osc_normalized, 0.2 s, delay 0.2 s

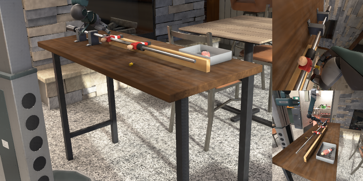R 527 29 91, 65 -47 -60, 62 79 5, 2, tips 18 34 107, 19 57 108, 6 45 66. Base. Camera -785 -1286 442, 70 62 -34, 65 -76 -6

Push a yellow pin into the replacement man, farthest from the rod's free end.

[-0.001, -0.002, -0.003, 0.000, 0.000, 0.000, 0.99, 0.000, 0.017, -0.011, 0.004, -0.013, -0.007, 0.000, 0.000, 0.000, 0.000, 0.000, 0.000]
